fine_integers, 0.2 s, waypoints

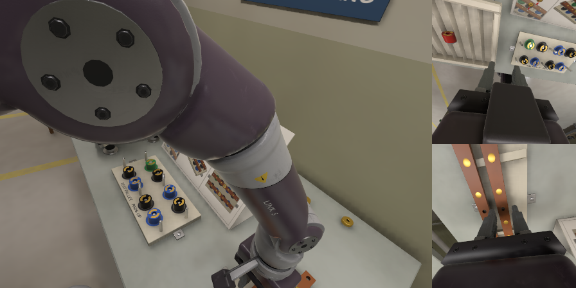R 514 -386 57, 0 1 -100, -2 100 1, 34. L 482 182 215, 0 0 -100, 0 -100 0, 40. Base. Camera 311 -454 514, 54 62 -57, 80 -59 11
51438,-38641,5741,321,-31390,-110,3425,48160,18244,21515,-31388,-45,-71,4017,0,0,0

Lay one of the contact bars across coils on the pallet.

51291,-38788,4088,308,-31399,-105,3479,48173,18231,21512,-31525,-48,-61,4017,27,-23,1
